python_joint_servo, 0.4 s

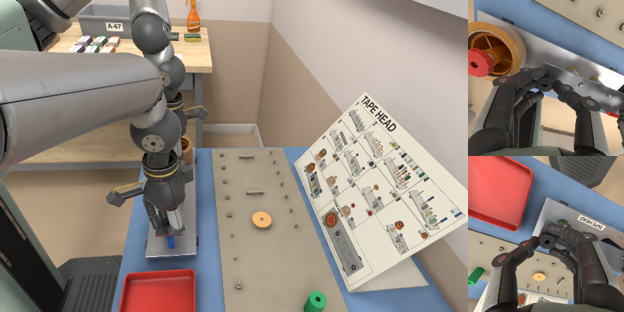R joints 123 37 -119 129 -67 14 61, 418 -165 100, 1 0 -100, -46 89 0, 24, tips 0 -19 144, 23 10 144, 0 23 147, -23 11 144. L joints 128 15 -123 121 -52 21 -60, 418 47 101, -1 -1 -100, 30 -95 1, 24, tips 0 19 144, 23 -11 143, 0 -22 147, -23 -10 144. Torso joints 712. Base. Camera 476 -539 583, 14 77 -63, 99 -12 7
right.servo_j([2.143, 0.638, -2.080, 2.248, -1.171, 0.250, 1.072])
right.gripper.move(0.024)
right.move_thumb(0.000, -0.019, 0.144)
right.move_index(0.023, 0.010, 0.144)
right.move_middle(0.000, 0.023, 0.147)
right.move_ring(-0.023, 0.011, 0.144)
left.servo_j([2.229, 0.254, -2.148, 2.111, -0.906, 0.368, -1.040])
left.gripper.move(0.024)
left.move_thumb(0.000, 0.019, 0.144)
left.move_index(0.023, -0.011, 0.143)
left.move_middle(0.000, -0.022, 0.147)
left.move_ring(-0.023, -0.010, 0.144)
torso.move(0.712)
base.move(0.000, 0.000, 0.000)

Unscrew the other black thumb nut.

right.servo_j([2.192, 0.610, -2.141, 2.256, -1.112, 0.262, 0.116])
right.gripper.move(0.009)
right.move_thumb(0.000, -0.014, 0.142)
right.move_index(0.023, 0.014, 0.145)
right.move_middle(0.000, 0.013, 0.145)
right.move_ring(-0.023, 0.015, 0.145)
left.servo_j([2.169, 0.292, -2.075, 2.112, -0.999, 0.341, -0.114])
left.gripper.move(0.009)
left.move_thumb(0.000, 0.011, 0.141)
left.move_index(0.023, -0.015, 0.145)
left.move_middle(0.000, -0.013, 0.144)
left.move_ring(-0.023, -0.013, 0.145)
